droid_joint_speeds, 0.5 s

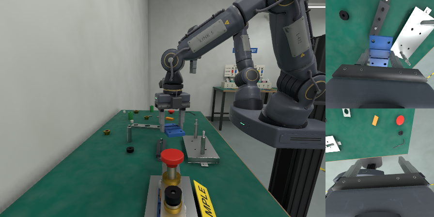R joints -2 7 12 100 -21 80 19, 391 -213 314, 0 0 -100, 0 -100 0, 110. L joints 9 38 6 87 -28 57 -59, 526 272 122, 0 0 -100, -94 -33 0, 57. Torso joints 507. Base. Camera 540 787 314, 3 -97 -23, -100 -4 1

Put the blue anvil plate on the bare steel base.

[0.00, 0.00, 0.00, 0.00, 0.00, 0.00, 0.00, 0.00, -0.15, -0.38, 0.11, 0.75, -0.13, -0.23, -0.06, 0.57, 0.000, 0.000, 0.000, 0.000]
